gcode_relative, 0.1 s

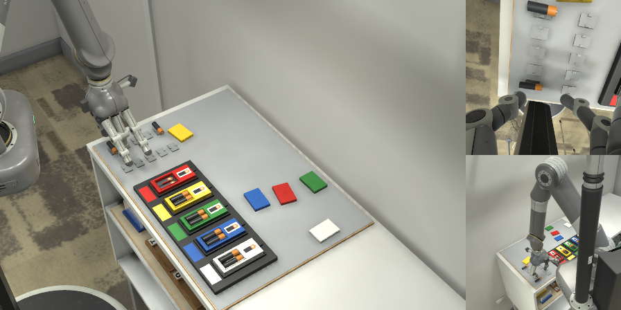R 342 185 78, 2 -3 -100, 40 -92 4, 56, tips 0 -41 176, 30 122 159, 0 39 178, -30 124 157. Base. Camera 299 -1163 1248, 19 70 -69, 96 -29 -2

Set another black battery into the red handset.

G91 G1 X-1.4 Y6.1 Z-7.8 A-0.4 B0.0 C-2.1 S56.1
